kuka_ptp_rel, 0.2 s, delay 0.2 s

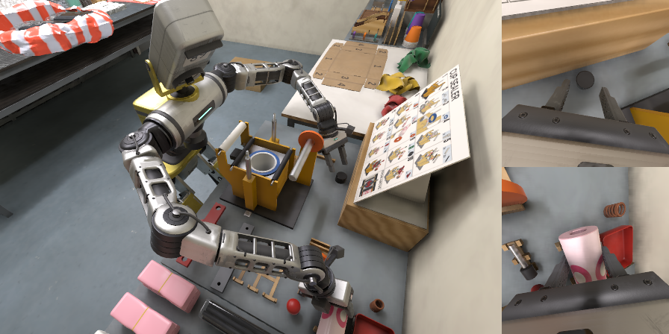R joints 96 35 -117 61 93 -47 -61, 663 -289 45, 47 1 -88, 88 0 47, 57. L joints 76 53 -84 103 67 -54 24, 548 182 60, 51 -29 -81, -50 -87 1, 56. Torso joints 258. Base. Camera 565 -502 749, -34 58 -74, 89 46 -5

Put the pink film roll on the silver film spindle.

R: PTP_REL {A1 4.55, A2 2.08, A3 -0.64, A4 7.23, A5 -0.94, A6 -3.82, A7 4.32}
R: GRIP(51.4)
L: PTP_REL {A1 0.03, A2 0.04, A3 0.01, A4 0.12, A5 -0.05, A6 -0.04, A7 0.08}
